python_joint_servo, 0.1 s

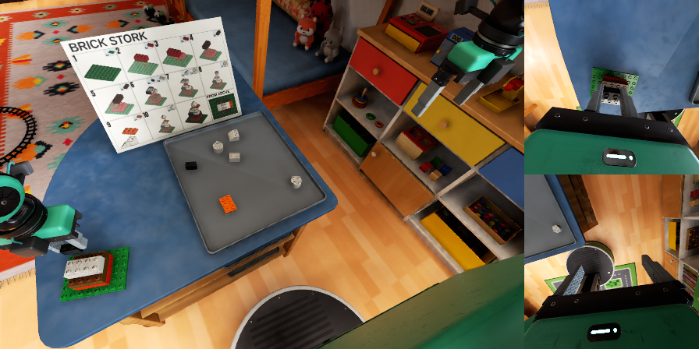R joints 104 70 -74 124 -69 110 -121, 422 -330 306, 0 0 -100, 0 -100 0, 110. L joints 81 81 -83 117 87 -88 25, 471 448 101, 1 -1 -100, -17 -98 1, 31. Torso joints 474. Base. Camera 199 184 607, 49 -27 -83, -37 -92 8
right.servo_j([1.820, 1.217, -1.299, 2.161, -1.202, 1.927, -2.118])
right.gripper.move(0.110)
left.servo_j([1.410, 1.418, -1.453, 2.033, 1.526, -1.533, 0.440])
left.gripper.move(0.031)
torso.move(0.474)
base.move(0.000, 0.000, 0.000)

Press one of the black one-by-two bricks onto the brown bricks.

left.servo_j([1.394, 1.426, -1.460, 2.026, 1.514, -1.515, 0.418])
left.gripper.move(0.020)
